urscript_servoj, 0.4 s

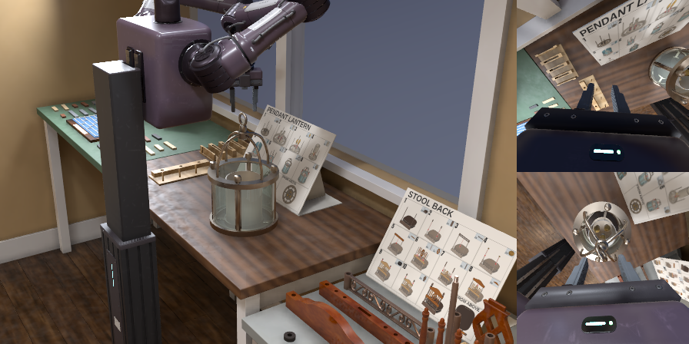R joints 124 16 -99 128 -70 26 140, 297 -4 396, 0 0 -100, 90 -43 0, 56. L joints 128 50 -133 96 -76 22 -80, 502 327 366, 0 0 -100, -49 -87 0, 32. Torso joints 930. Base. Camera -731 -1683 990, 50 78 -38, 84 -54 0
servoj([2.1672, 0.2796, -1.7240, 2.2383, -1.2146, 0.4510, 2.4455]) # right
rq_move(126) # right
servoj([2.2327, 0.8757, -2.3179, 1.6785, -1.3195, 0.3806, -1.3890]) # left
rq_move(181) # left
set_torso([0.930])
set_base([0.000, 0.000, 0.0000])

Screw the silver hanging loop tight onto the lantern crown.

servoj([2.2465, 0.4916, -1.8426, 2.2590, -1.2323, 0.4916, 2.2184]) # right
servoj([2.2328, 0.8723, -2.3171, 1.6751, -1.3207, 0.3831, -1.3895]) # left
set_torso([0.929])
set_base([0.000, 0.000, -0.0001])
